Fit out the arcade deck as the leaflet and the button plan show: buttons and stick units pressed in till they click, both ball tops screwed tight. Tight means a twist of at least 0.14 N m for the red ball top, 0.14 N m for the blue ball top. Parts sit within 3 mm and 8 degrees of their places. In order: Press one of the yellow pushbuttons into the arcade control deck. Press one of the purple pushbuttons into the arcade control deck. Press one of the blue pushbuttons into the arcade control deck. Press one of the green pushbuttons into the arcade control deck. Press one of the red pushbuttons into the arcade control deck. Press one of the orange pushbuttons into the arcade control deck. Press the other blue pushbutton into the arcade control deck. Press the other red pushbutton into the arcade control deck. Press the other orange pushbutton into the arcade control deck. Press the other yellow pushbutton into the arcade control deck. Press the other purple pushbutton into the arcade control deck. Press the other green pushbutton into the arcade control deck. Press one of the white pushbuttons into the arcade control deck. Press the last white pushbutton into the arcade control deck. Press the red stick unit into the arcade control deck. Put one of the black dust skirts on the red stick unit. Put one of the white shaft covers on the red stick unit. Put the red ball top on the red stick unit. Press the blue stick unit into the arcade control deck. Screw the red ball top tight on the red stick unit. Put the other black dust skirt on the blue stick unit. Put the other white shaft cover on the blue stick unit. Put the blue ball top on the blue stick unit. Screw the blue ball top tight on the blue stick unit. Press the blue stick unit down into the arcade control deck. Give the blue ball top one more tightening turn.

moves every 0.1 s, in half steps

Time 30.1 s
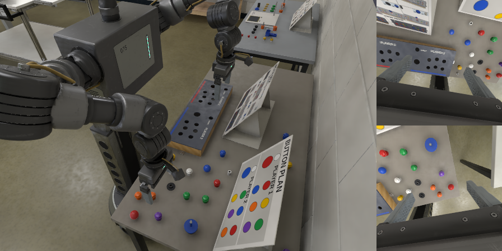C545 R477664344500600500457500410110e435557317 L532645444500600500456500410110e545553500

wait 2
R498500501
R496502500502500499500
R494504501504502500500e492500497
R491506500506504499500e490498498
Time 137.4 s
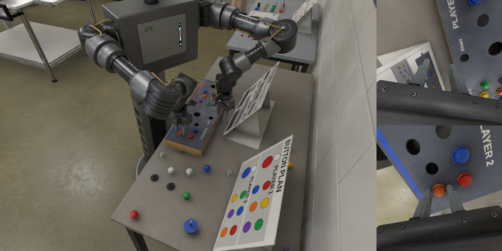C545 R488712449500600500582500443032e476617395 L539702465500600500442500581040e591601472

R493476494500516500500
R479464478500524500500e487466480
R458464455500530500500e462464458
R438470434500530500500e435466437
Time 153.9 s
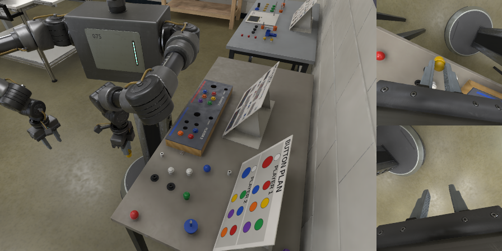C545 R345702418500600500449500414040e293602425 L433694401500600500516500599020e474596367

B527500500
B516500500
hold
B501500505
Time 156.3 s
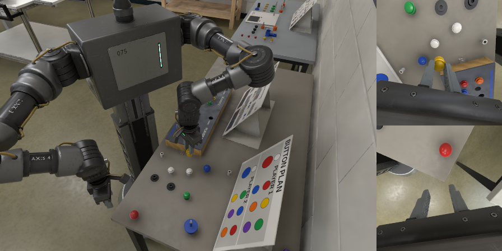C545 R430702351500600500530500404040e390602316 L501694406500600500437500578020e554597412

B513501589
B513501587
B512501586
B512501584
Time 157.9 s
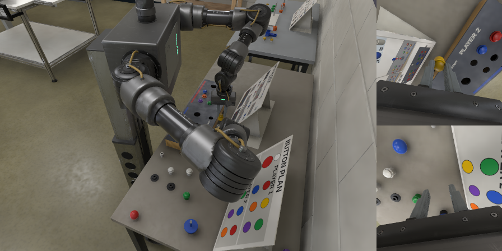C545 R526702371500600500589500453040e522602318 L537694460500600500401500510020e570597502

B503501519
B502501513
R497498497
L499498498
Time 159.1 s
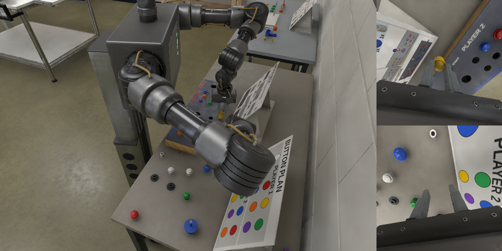C545 R530701373500600500590500457040e528601321 L538693463500600500400500506020e569596507

R531440466500498500500
R538424457
R545414449500498500500
R545410445
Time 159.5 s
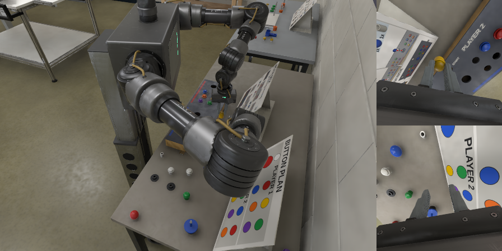C545 R537688366500600500591500458040e520591315 L538693463500600500400500506020e569596507

R547412444500498500500e453440477
R550414445
R550416445
R551416442498498501500
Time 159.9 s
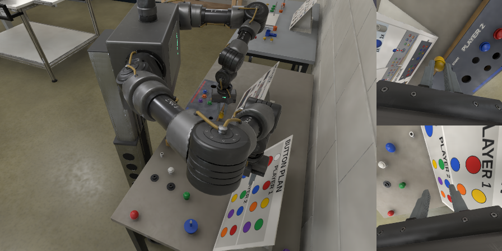C545 R546671355500600501591500459040e511581310 L538693463500600500400500506020e569596507

R552418440e477444502
R554420439e484442507
R557426437499498498500e489452509
R560432434e498456514
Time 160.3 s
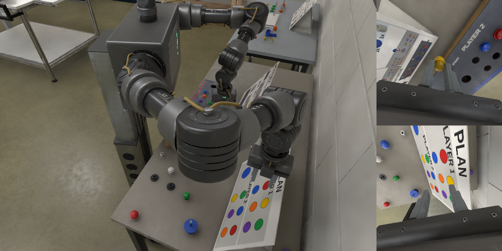C545 R556656343500600501592500460040e507571311 L538693463500600500400500506020e569596507

R564446428e510458522
R571460423e523466527
R573488419498498501500
R572514420
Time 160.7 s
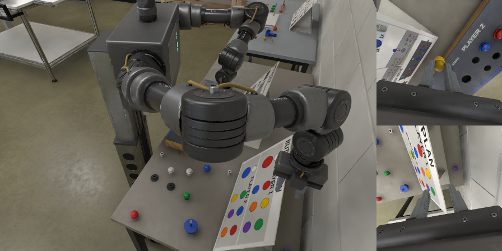C545 R569648329500600501592500461040e511565315 L538693463500600500400500506020e569596507

R568546426
R558568435
R542592451
R527604468e534574502
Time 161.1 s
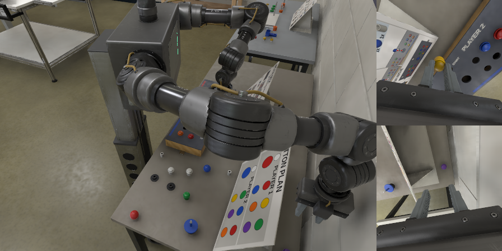C545 R580659316499600501592501461040e521572319 L538693463500600500400500506020e569596507

R513614485e522580495
R505614496e514582492
R500612500e509582491
R500604500e509580496
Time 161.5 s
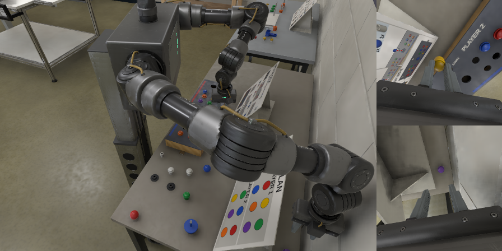C545 R582680314500600500592500462040e525587319 L538693463500600500400500506020e569596507

R500596500
R500588500
R503578501
R503570501
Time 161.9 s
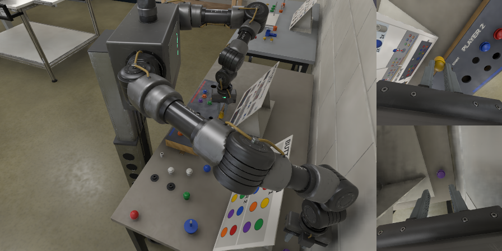C545 R582697314500600500592500461040e527600320 L538693463500600500400500506020e569596507

R503560501
R502556499
R502546499
R502538499
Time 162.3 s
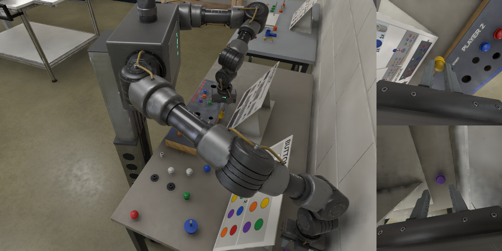C545 R582708314500600500592500461040e530607323 L538693463500600500400500506020e569596507

R502530499
R500524500
hold
R500504500
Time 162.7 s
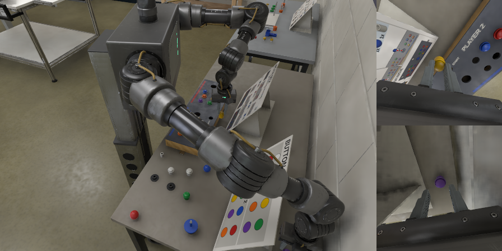C545 R583713314500600500592500461040e531611324 L538693463500600500400500506020e569596507

hold
hold
hold
R503520501
R506540504
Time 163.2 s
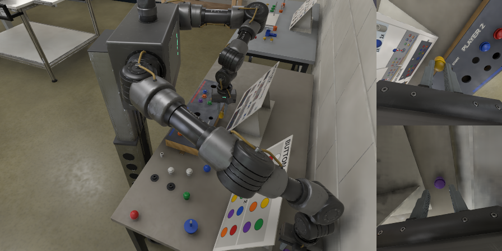C545 R583715314500600500592500461040e531611325 L538693463500600500400500506020e569596507

R504548505
R503536503
R500522500
R500510500
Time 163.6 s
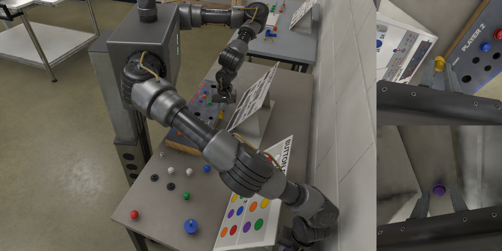C545 R584721315500600500592500461040e533617328 L538693463500600500400500506020e569596507

hold
hold
R500500500500500500460
hold
hold
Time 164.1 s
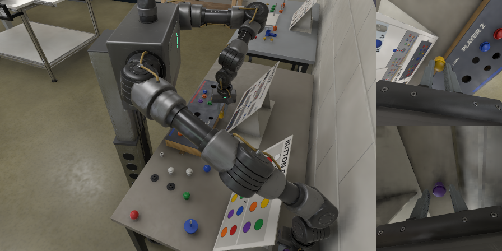C545 R584722314500600500592500461036e533618329 L538693463500600500400500506020e569597507

hold
hold
hold
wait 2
R498488501
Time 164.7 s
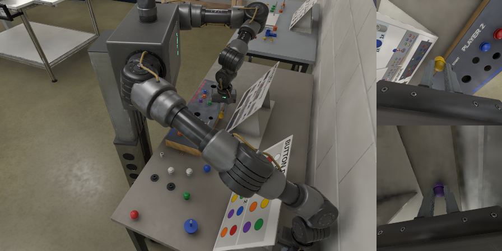C545 R584722314500600500592500461021e533618329 L538693463500600500400500506020e569597507

R498472501
R496452502
R495438504
R491422504e483436471
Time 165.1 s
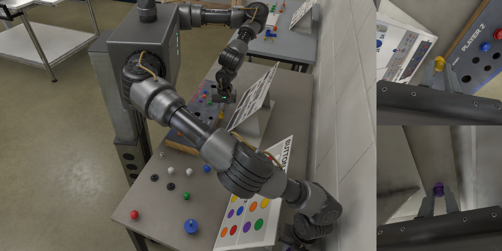C545 R583714315500600500592500461021e531612325 L538693463500600500400500506020e569597507

R492408506
R493392503
R495386502
R498380501
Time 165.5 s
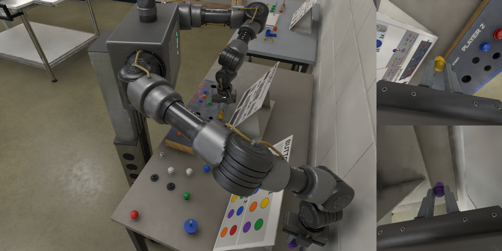C545 R582695315501600500592499461021e526598319 L538693463500600500400500506020e569597507

R498380501
R499380503
R497380508e487432499
R493382518e484424503
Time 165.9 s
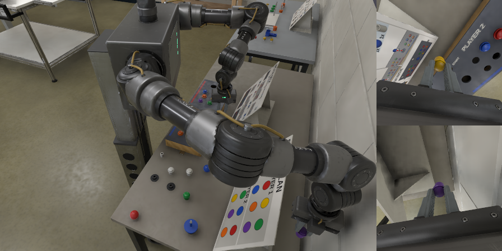C545 R582673316500600500592500461021e523586317 L538693463500600500400500506020e569596507

R487384530e478416505
R476394546e474418505
R469404562e469422505
R458426578e467430504
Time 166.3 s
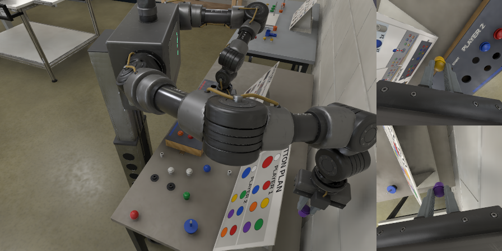C545 R578652323501600500592499461021e518570318 L538693463500600500400500506020e569596507

R450448590e470446502
R444478600501498502500
R442506600501494502500
R445534599503492501500
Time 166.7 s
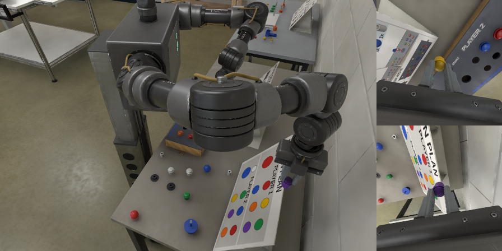C545 R568646341500600499593499463021e513563318 L538693463500600500400500506020e569597507

R451558592503492501500
R456574588503492501500
R459580584503492501500e537530514
R460584581503492501500e543540518
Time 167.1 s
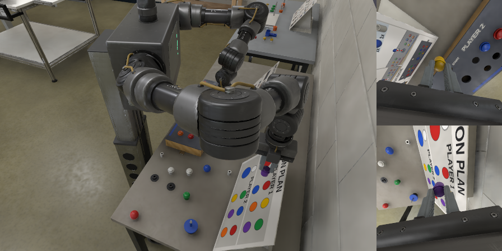C545 R559658358500600500595500468021e517569318 L538693463500600500400500506020e569596507

R463584578500492500500e548544520
R464586577500492500500
R465586575502492499500
R466586572502494499500
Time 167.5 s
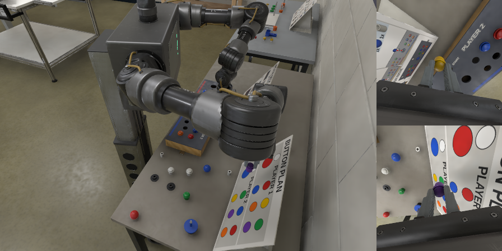C545 R552674372500600500596500473021e528578324 L538693463500600500400500506020e569596507

R469584568502492499500
R473574562500492500500
R477562552500492500500
R482546539500492500500
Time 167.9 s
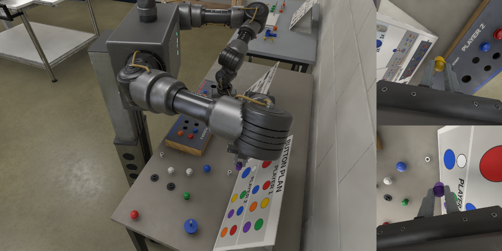C545 R547689384500600500597500477021e538588333 L538693463500600500400500506020e569596507

R487532525e520524526
R492516512500496500500e511510515
Re504500505
hold
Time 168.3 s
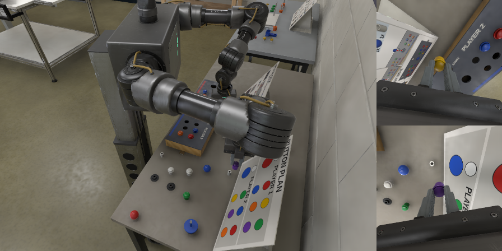C545 R546693387500600500598500480021e541592336 L538693463500600500400500506020e569596507

R500500500
hold
B497500502
B488500509
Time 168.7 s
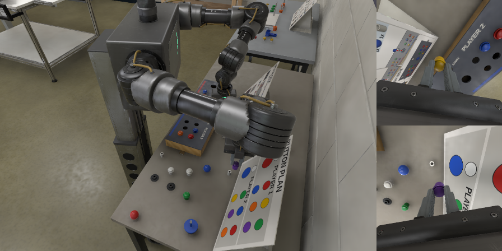C545 R546693387500600500598500480021e541591336 L538694463500600500400500506020e569596507

B474500520
B460499531
R489494505 L489496505 B449498540
B442497545
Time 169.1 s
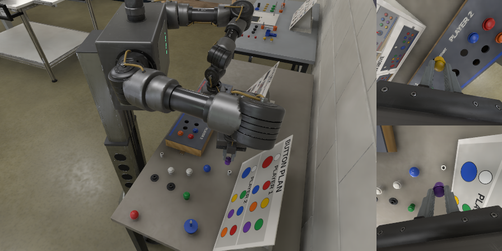C545 R536694395500600500599500488021e535591344 L523694470499600500400499499020e550596517

B436497548
R500500500 B435497547
B437497545
B443498541
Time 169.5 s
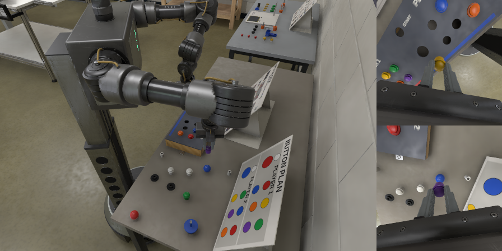C545 R517693409500600500600500502021e523591358 L493693481500600500401500485020e514597531

B451498535
B462499528
B475499518
R507504497 L508502499 B489500507
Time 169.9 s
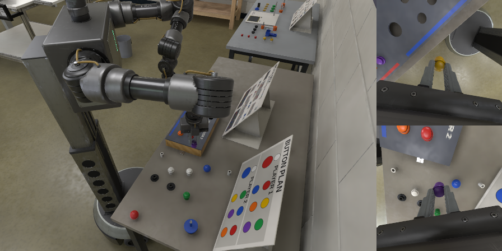C545 R503693415501600500599499510021e515591365 L473693486500600500403500477020e491597536

hold
hold
hold
hold
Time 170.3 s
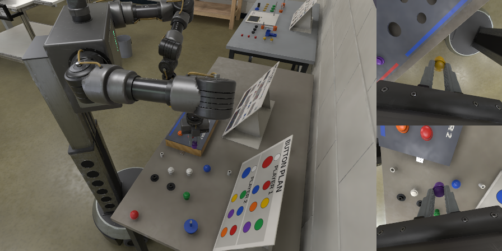C545 R504694415500600500599500510021e514592365 L475694485499600500403500476020e491596536

hold
hold
hold
hold
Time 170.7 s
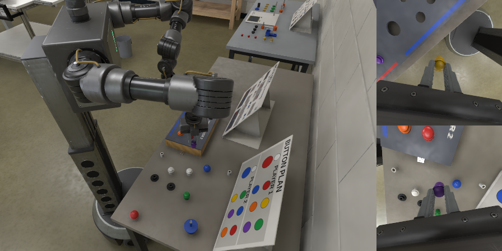C545 R504693415500600500599500510021e514592365 L474693485500600500403500476020e491596536

L517504488
L530506478
L548512465
L562518457
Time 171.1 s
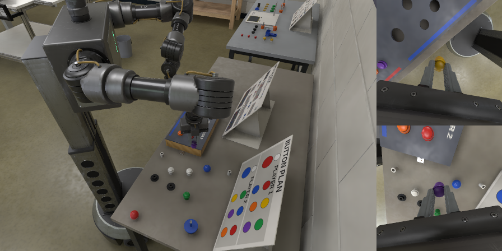C545 R504693415500600500599500511021e515592365 L479695482500600500403500476020e491597534

L569524454
L566528455
L555530462
L544532472
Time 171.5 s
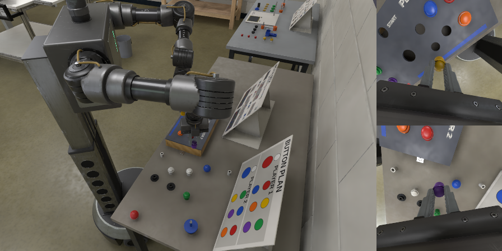C545 R504693415500600500599500511021e515592365 L491700473499600500403499476020e492601526

L529530481
L517526488
L506516495
L502508499
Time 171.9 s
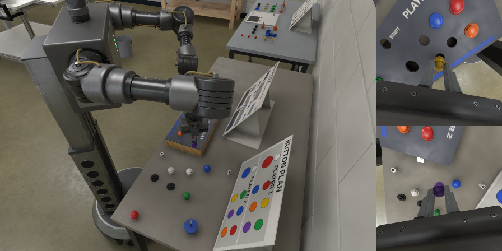C545 R504693415500600500599500511021e514592365 L495705470500600500403500476020e492605523

hold
hold
L497504499
L497508497
L497516497
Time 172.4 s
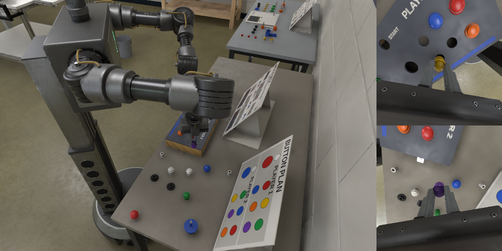C545 R504693415500600500599500511021e514592365 L495706470500600500403500476020e492606523

L497520499
L497524499
L497526499e498514496
L500526500e499516492
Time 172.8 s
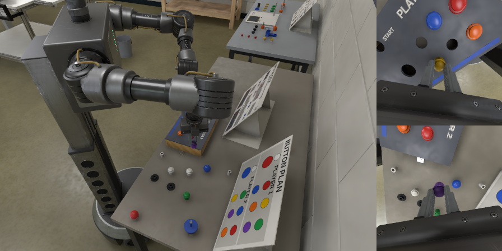C545 R504693415500600500599500511021e514592365 L495710470500600500403500476020e491609522

L500524500e499514492
L500518500
L500512500
hold
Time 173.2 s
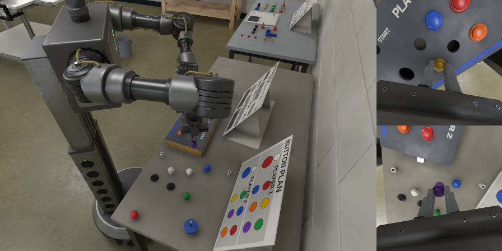C545 R504693415500600500599500511021e515591365 L495713470500600500403500476020e491611521

hold
hold
L500502500
L500496500
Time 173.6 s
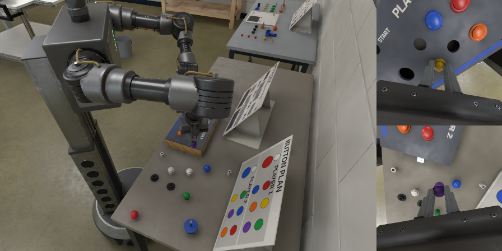C545 R504693415500600500599500511021e515592365 L495713470500600500403500476020e491611521

hold
hold
hold
L500496500500500500514
